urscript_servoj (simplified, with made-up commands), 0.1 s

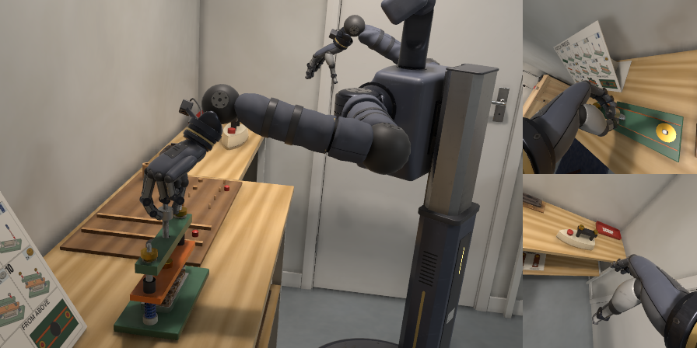R joints 89 65 -61 108 -106 88 -142, 539 -324 279, 0 0 -100, 100 1 0, 96, tips 15 -12 123, 21 106 124, 4 106 125, -13 107 122, -28 104 102. L joints 89 133 -78 100 67 -74 45, 148 757 199, 0 1 -100, -25 -97 -1, 20, tips 15 -29 124, 25 -64 125, 6 -65 125, -10 -42 56, -22 -42 51. Torso joints 674. Base. Camera -587 1397 621, 59 -74 -33, -77 -64 6
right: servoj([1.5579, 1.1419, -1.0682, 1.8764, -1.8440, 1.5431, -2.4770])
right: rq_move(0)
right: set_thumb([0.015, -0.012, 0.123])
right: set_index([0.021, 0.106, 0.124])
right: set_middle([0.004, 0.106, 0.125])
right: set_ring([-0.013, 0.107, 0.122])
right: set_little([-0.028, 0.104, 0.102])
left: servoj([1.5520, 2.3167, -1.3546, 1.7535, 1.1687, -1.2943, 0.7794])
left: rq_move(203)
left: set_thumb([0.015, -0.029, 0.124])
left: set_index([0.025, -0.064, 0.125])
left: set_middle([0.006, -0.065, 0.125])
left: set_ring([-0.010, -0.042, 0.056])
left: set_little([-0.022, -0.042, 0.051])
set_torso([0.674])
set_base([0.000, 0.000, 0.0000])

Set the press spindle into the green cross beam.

left: servoj([1.5559, 2.3214, -1.3709, 1.7609, 1.1627, -1.2830, 0.7875])
left: rq_move(242)
left: set_thumb([0.018, -0.050, 0.117])
left: set_index([0.023, -0.052, 0.122])
left: set_middle([0.006, -0.055, 0.121])
left: set_little([-0.021, -0.041, 0.051])
set_base([0.000, 0.000, -0.0001])
